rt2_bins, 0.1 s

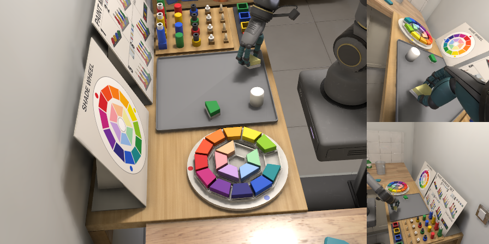R 322 -79 53, 0 0 -100, 72 70 0, 23, tips 13 22 104, 18 57 105, 3 58 105. Base. Camera 468 880 865, 5 -67 -74, -100 2 -8

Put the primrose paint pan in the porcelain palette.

0 130 139 134 128 128 130 231 128 125 130 128 131 129 128 130 128 128 128 128
